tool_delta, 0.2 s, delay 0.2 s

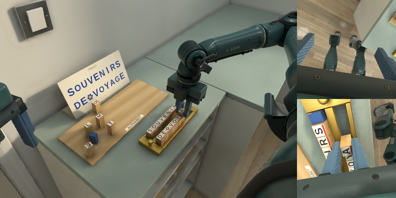R 125 502 516, 1 100 -1, 79 -1 -61, 19. L -200 275 158, 0 100 0, 39 0 92, 110. Base. Camera 558, 2 66 75, 100 -3 0

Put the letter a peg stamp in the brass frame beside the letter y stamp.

R497500515500500500496
